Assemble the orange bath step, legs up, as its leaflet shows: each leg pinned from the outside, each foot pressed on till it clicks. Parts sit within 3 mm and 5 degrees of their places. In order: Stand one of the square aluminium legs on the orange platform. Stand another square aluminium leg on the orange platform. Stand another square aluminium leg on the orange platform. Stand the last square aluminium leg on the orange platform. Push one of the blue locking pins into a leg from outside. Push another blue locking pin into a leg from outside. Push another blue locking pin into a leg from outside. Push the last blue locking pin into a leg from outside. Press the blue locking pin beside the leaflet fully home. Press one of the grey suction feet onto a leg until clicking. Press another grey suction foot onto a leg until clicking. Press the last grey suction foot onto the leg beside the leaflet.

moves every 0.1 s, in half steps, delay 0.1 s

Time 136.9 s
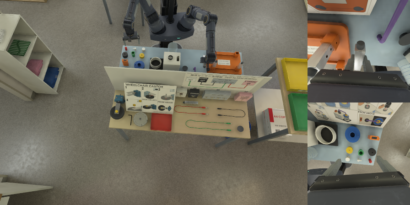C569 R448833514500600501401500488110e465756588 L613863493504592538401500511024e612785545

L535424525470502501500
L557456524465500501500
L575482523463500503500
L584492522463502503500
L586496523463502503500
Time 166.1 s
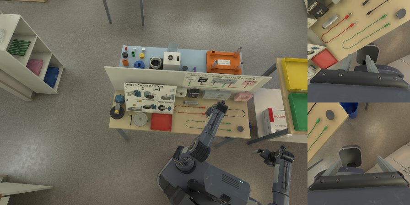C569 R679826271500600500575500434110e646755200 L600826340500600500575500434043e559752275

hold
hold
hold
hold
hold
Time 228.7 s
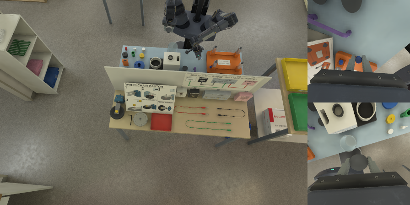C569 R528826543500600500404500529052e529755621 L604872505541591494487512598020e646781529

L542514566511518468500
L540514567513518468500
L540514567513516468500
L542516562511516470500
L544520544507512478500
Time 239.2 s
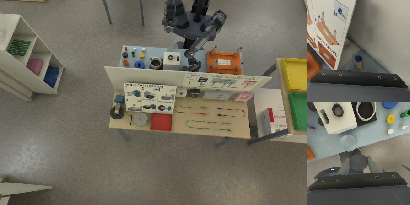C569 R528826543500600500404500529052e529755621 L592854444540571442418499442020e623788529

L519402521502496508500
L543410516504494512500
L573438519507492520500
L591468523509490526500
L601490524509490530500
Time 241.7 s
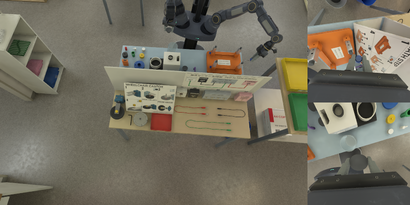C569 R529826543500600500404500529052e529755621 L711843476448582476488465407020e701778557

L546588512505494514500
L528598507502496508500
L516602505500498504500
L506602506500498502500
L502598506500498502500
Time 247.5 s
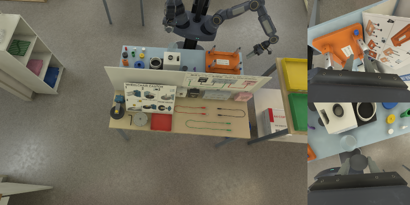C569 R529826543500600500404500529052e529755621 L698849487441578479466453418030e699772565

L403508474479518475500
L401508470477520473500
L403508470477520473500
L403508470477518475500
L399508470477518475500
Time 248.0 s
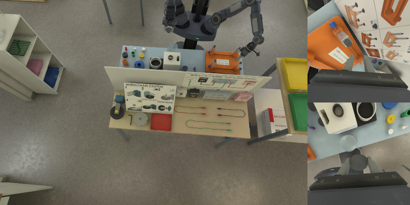C569 R529826543500600500404500529052e529755621 L670852478458586471439450439030e690766565

L401508472479518475500
L403508472479520475500
L403508470477520475500
L401508468477520475500
L401506468477518475500
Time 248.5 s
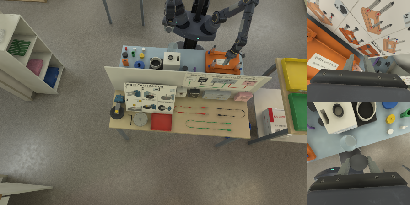C569 R529826543500600500404500529052e529755621 L647854470471588461421456458030e683766558

L401506470477518475500e448502454
L401506470477518475500e438504454
L401506468477520473500e426504455
L403504468477520473500
L403504470477518475500
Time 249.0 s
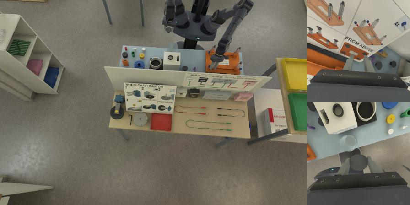C569 R529826543500600500404500529052e529755621 L618856460485583447405472483030e666767546

L401506470477518475500
L401506468477518475500
L405506465477518475500
L407510465479518475500
L424526457483514481500
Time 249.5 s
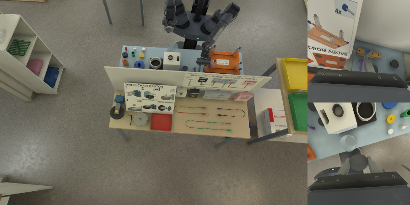C569 R529826543500600500404500529052e529755621 L594858452492575434400491502030e640772539

L448544450488510488500
L474558445494506494500
L490560452498502498500
L501556468e483546467
L503546486e487532478
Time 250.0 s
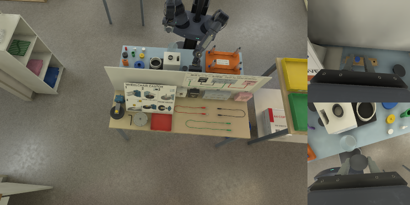C569 R528826543500600500404500529052e529755621 L584871439494571430400500509030e628785529

L504536498e486522489
L504530502e486516495
L502520502e492512494
Le498506496
hold
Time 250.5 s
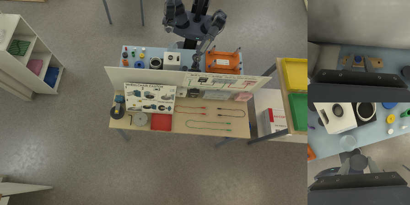C569 R529826543500600500404500529052e529755621 L584879438494571430400500508030e626788528

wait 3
L504500502
hold
L504498502
hold
hold
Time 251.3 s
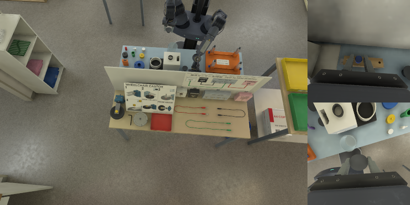C569 R529826543500600500404500529052e529755621 L584879438494571430400500508030e626788528

L500498502498500500470
hold
L500500502500500500500
hold
hold
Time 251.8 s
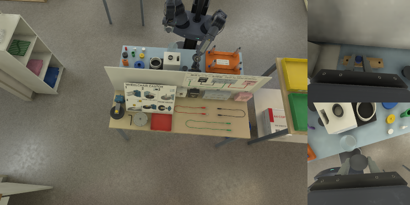C569 R529826543500600500404500529052e529755621 L584879438494571429400500508020e626788528

hold
L502496502
L502478502
L502454502
L502436502
L502428506
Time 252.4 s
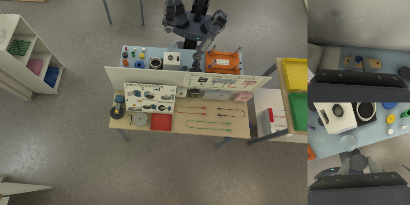C569 R529826543500600500404500529052e529755621 L584870439494571430400500508020e629784529

L503420528
L508410550
L514400552502498502500
L521398537504496504500
L535402531508490506500
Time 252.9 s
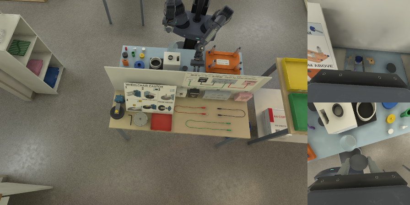C569 R529826543500600500404500529052e529755621 L587848448494571430400498507020e639771540

L555414530514486509500
L577444537519480513500
L594474545521476517500
L600496548523474519500
L602502550525472519500
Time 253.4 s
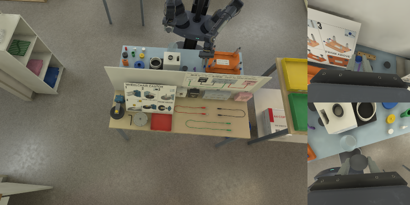C569 R529826543500600500404500529052e529755621 L607835458495581441402486488020e657763550

L600504550525472519500
L598504550525474519500
L598502548525474519500
L602502550525472519500
L598502550523474519500
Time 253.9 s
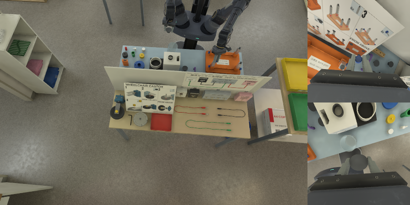C569 R529826543500600500404500529052e529755621 L635837472492591460413474458020e671760562

L598500550523474519500
L598500550525474519500
L596500551525474519500
L598500550525472519500
L598500550525472519500
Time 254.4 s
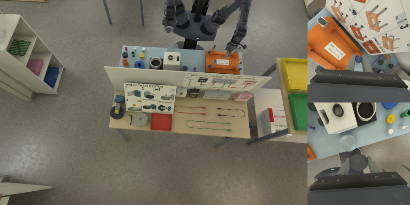C569 R529826543500600500404500529052e529755621 L657837484483595475429471436020e678758573

L598500550525474519500
L594498551523474519500
L594498551523474519500
L594498551523474519500
L594500549525474519500
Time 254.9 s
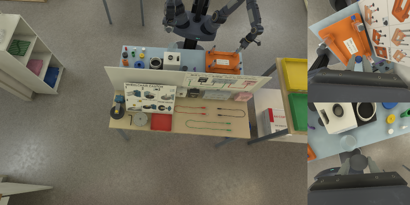C569 R529826543500600500404500529052e529755621 L682837497470595490452476416020e680758575

L596500549525474519500
L594498549523474519500
L594500551523474519500
L592514549523474519500e537530461
L586536545523476517500
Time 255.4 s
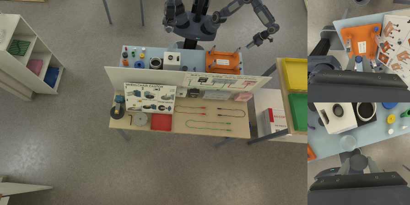C569 R529826543500600500404500529052e529755621 L709839510453588501480490403020e686763567

L573562537519480513500
L555584530514484511500
L535600521510490506500
L521608513506494504500
L512610510
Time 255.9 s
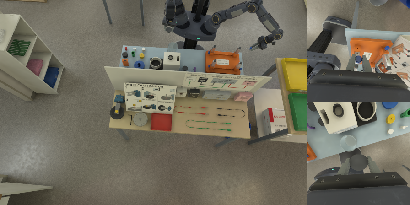C569 R529826543500600500404500529052e529755621 L720863516445584505490499400020e697775556

L506604508502496500500
L490580506
L478552507500498500500
L480524505
hold
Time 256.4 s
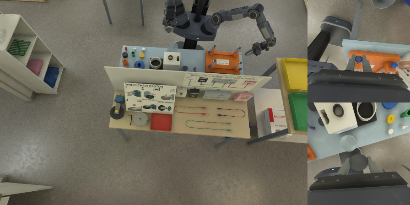C569 R529826543500600500404500529052e529755621 L718879517445583504492500400020e700781551

hold
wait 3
L498496502
hold
hold
L498498502
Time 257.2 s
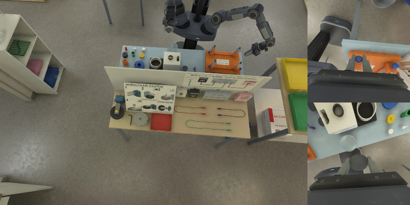C569 R529826543500600500404500529052e529755621 L717879517445584504492500400020e700781551

hold
L496498502
L482498503500502498500
L470498501500504498500
L472498501500504498500
L484498503
L490496504500500502500
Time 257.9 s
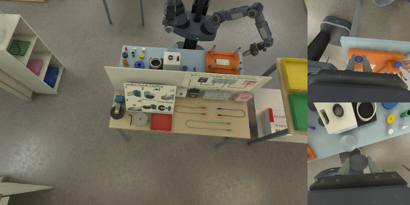C569 R529826543500600500404500529052e529755621 L713879517446584506490500400020e698779552

L494498504500500506500
L494504502501500514500
L492508502501500524500
L492510502503500526500
L490510502503500524500
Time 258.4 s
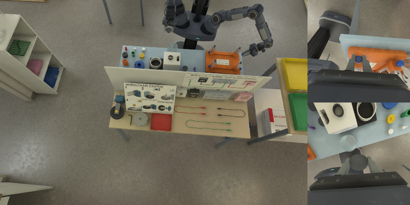C569 R529826543500600500404500529052e529755621 L711880517437577506490500400020e702784549

L492506502501500514500
hold
hold
hold
L486498505
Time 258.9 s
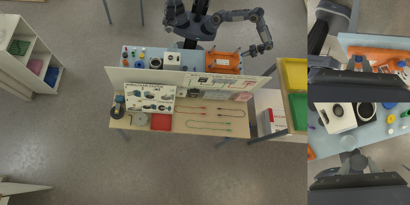C569 R529826543500600500404500529052e529755621 L710881517430571507490500401020e704787548

L474498505
L468498505
L470498505
L472498505
L474498505
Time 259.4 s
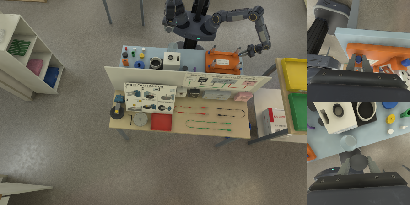C569 R529826543500600500404500529052e529755621 L704881518430571507490500401020e701784549

L484496505
hold
hold
hold
L498498502500500500510
hold
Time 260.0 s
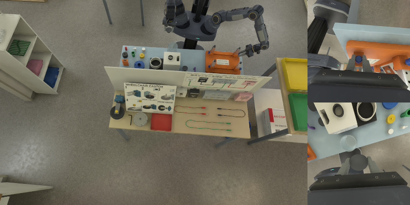C569 R529826543500600500404500529052e529755621 L701881518430571507490500401020e701783550

hold
hold
L498500502
hold
L508488500
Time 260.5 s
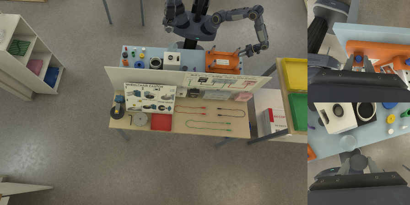C569 R529826543500600500404500529052e529755621 L701881518430571507490500401030e701783549

L522468493498500500500
L529466473494500500500
L520486443486500503500
L511502420480500503500
L505510414478500503500
